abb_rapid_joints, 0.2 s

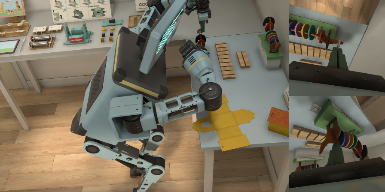R joints 130 -7 -84 101 -123 69 -120, 430 239 107, 41 57 -71, -81 59 0, 0. L joints 147 74 -85 109 -76 111 -142, 442 416 155, 1 0 -100, -1 100 0, 3. Torso joints 263. Base. Camera 271 -1170 1268, -10 70 -71, 99 2 -12
T_ROB_R: MoveAbsJ [130.1,-7.3,-84.0,100.8,-122.7,69.2,-119.7], vmax, fine, tool0;
T_ROB_R: g_MoveTo 0.0;
T_ROB_L: MoveAbsJ [146.7,74.4,-85.4,108.8,-76.2,111.1,-142.0], vmax, fine, tool0;
T_ROB_L: g_MoveTo 2.8;
Set_torso [263.4];
Set_base [0.0,0.0,0.0];

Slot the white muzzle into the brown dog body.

T_ROB_R: MoveAbsJ [130.0,-7.5,-84.2,100.6,-122.6,69.2,-119.8], vmax, fine, tool0;
T_ROB_L: MoveAbsJ [146.4,74.5,-85.4,108.7,-76.4,110.9,-142.1], vmax, fine, tool0;
T_ROB_L: g_MoveTo 0.2;
